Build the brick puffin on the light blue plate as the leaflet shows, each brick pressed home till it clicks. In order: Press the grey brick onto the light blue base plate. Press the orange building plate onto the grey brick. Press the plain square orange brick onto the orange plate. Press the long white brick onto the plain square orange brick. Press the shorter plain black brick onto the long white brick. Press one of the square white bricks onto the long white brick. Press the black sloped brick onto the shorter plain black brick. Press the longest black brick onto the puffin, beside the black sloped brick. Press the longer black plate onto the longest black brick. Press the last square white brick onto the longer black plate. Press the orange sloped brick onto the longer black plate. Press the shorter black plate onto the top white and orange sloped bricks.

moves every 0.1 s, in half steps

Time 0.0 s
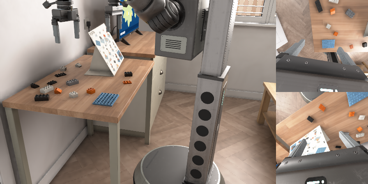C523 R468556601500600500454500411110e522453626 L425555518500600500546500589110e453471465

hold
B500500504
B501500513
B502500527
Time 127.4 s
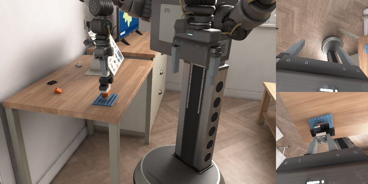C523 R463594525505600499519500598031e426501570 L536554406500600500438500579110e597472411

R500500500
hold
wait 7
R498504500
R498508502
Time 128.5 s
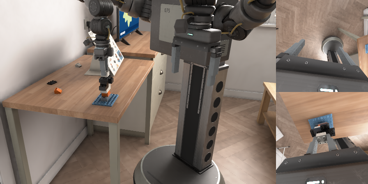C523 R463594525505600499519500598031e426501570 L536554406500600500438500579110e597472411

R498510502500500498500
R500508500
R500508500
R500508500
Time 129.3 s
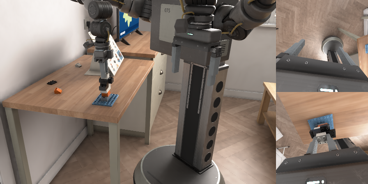C523 R463597525505600499519500598031e426503570 L537554406500600500438500579110e597472411

R500516500
R500516500
R500516500500500500500
hold
R500512500
R500506500
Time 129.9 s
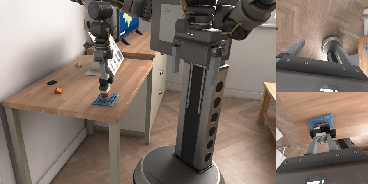C523 R463597525505600499519500598031e425504570 L537554406500600500438500579110e597472411

R500504500
R500502500
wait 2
R500502500500500500516
hold
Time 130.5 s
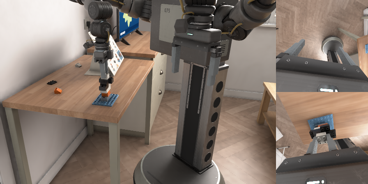C523 R463597525505600499519500598031e426504570 L537554406500600500438500579110e597472411

hold
hold
hold
hold
R500494500
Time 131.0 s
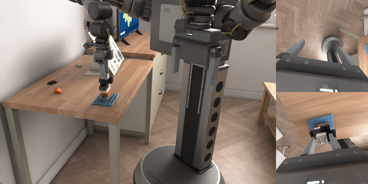C523 R463598525505600499519500598047e425504570 L536554406500600500438500579110e597472411

R500482500
R498462500500500500504
R496442502500500502500
R484436506500498502500
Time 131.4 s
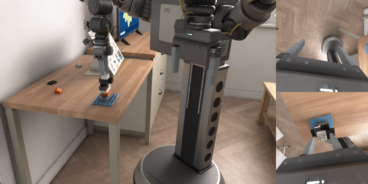C523 R462591525505600499519500598051e426499572 L536554406500600500438500579110e597472411

R464444513500496502500e507458544
R433470520500494502500e498480556
R407498527500490502500e490504566
R391522533502488502500e486524562
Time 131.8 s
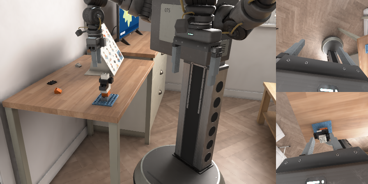C523 R451584528503600499515500599051e426495582 L537554406500600500438500579110e597472411

R383536535502486504500e486530556
R385542535500486504500
R387546535500486504500
R387550535500486504500
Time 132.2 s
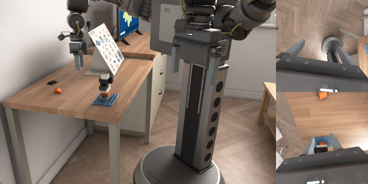C523 R429592534502600500506500600051e424501592 L536554406500600500438500579110e597472411

R387554533500486504500
R391560531500486504500
R397564529500486504500
R411570528500488502500e492538494
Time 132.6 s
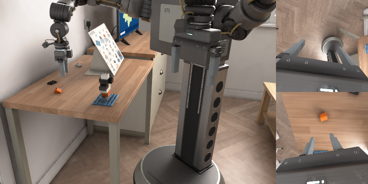C523 R408603541501600500496500600051e422509595 L536554406500600500438500579110e597472411

R429570522500490502500
R452566513500492502500
R472554505
R488538502
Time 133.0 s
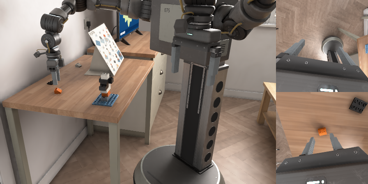C523 R398615544501600500491500600051e421516592 L536554406500600500438500579110e597472411

R496524500
R500512500
hold
hold
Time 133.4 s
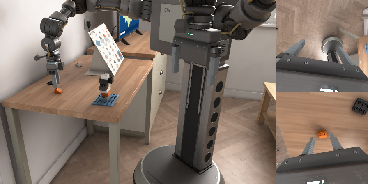C523 R397618544500600500491500600051e421518592 L536554406500600500438500579110e597472411

hold
R502510502
R502522504
R502530504e498530504
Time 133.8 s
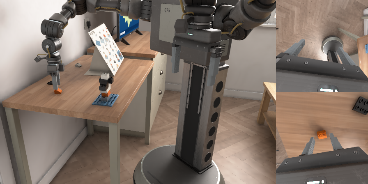C523 R398620545500600500491500600051e421520592 L537554406500600500438500579110e597472411

R500530502500500500494e498534504
R502526500e498522500
R500518500e498510498
R500512500
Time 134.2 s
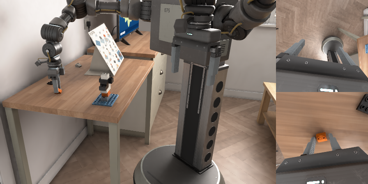C523 R398626545500600500491500600045e420524592 L536554406500600500438500579110e597472411

hold
R500504498
hold
R502500500500500500460
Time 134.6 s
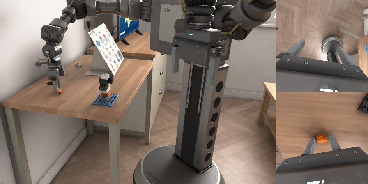C523 R397626545500600500491500600045e420525592 L536554406500600500438500579110e597472411

R502498500500500500460
R500498500500500500460
R500500500500500500460
hold
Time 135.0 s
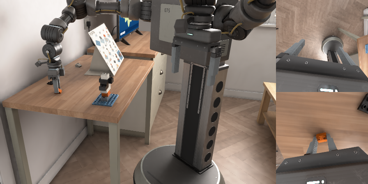C523 R398626545500600500491500600031e420525592 L536554406500600500438500579110e597472411

hold
hold
R500502500
hold
R500504500
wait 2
R500492500
R500476500
R500448500
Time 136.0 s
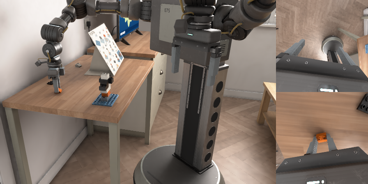C523 R398625545500600500491500600031e420524592 L536554406500600500438500579110e597472411

R506424500500496500500
R526406497500482500500
R550402491500466500500
R576410486500452498500
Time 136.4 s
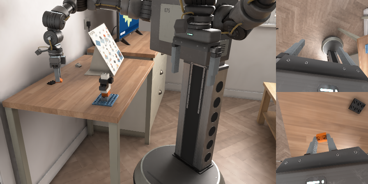C523 R400611544500600500484500599031e421514596 L536554406500600500438500579110e597472411

R593422483502442498500e512440508
R605432483502438498500
R611440481502436500500
R613446481500438498500
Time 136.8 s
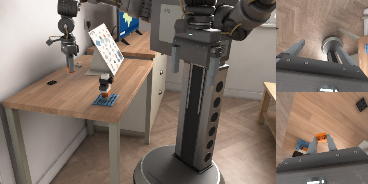C523 R421595540499600500444499583031e424504597 L536554406500600500438500579110e597472411

R615450479500436498500
R617454479502436498500
R619458477502436498500e513452450
R619464477500440498500e518454440
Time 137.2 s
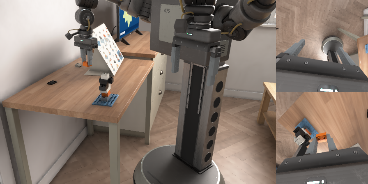C523 R440586537499600500418499557031e426496591 L536554406500600500438500579110e597472411

R615474479500442498500
R601498483500452498500
R578520486500464498500
R548536491500478498500
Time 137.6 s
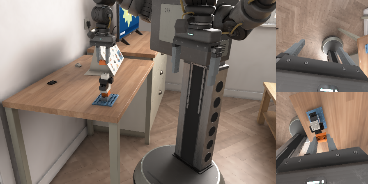C523 R462584533499600500403499523031e428491578 L537554406500600500438500579110e597472411

R522538495
R506530500
R502520500
hold
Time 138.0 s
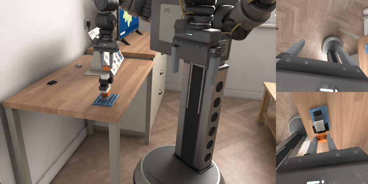C523 R464590533500600500402500519031e427496574 L536554406500600500438500579110e597472411

hold
hold
hold
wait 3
R500506500
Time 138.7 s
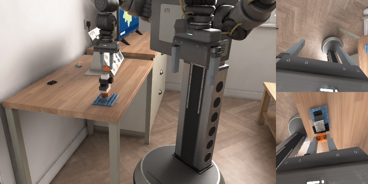C523 R465590532500600500402500519031e427496573 L536554406500600500438500579110e597472411

R500512500
R500516500
R498518500
R498518498
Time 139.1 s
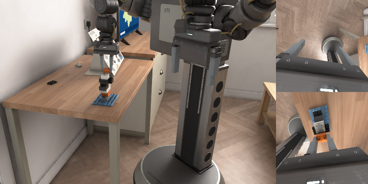C523 R464593532500600500402500519031e427498572 L536554406500600500438500579110e597472411

R500518498
R500514498
R500510500
R500508500
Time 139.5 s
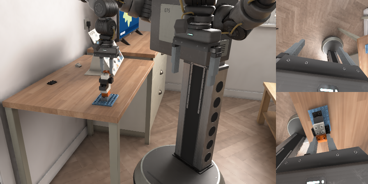C523 R464596532500600500402500519031e426501571 L536554406500600500438500579110e597472411

R500508500
R500508500
R500508500
R500510500
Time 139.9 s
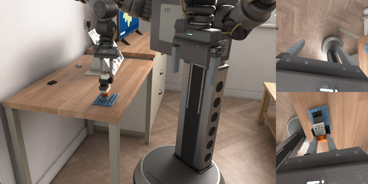C523 R464597532500600500402499519031e426502571 L537554406500600500438500579110e597472411

R500514498e500502494
R498516496e500506492
R498516496
hold
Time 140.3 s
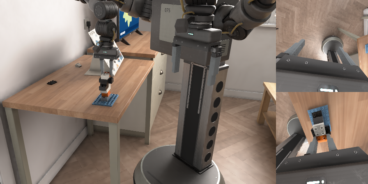C523 R464597532499600500402499519031e426502570 L537554406500600500438500579110e597472411

hold
R500512498
R500506500
R500504500
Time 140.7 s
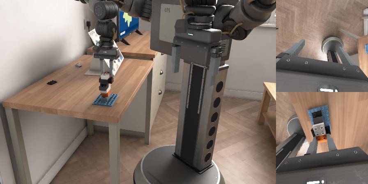C523 R464597532499600500402499519031e426502570 L537554406500600500438500579110e597472411

R500502500
hold
hold
R500502500500500500516
hold
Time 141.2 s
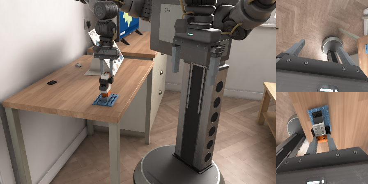C523 R464597532500600500402499519031e426502570 L537554406500600500438500579110e597472411

hold
hold
R500492500
R500482500
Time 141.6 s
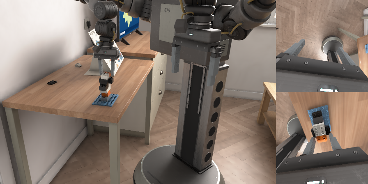C523 R464597532500600500402500519047e426502570 L536554406500600500438500579110e597472411

R500462500500500500504
R498440502
R484428510
R461434523500502500500
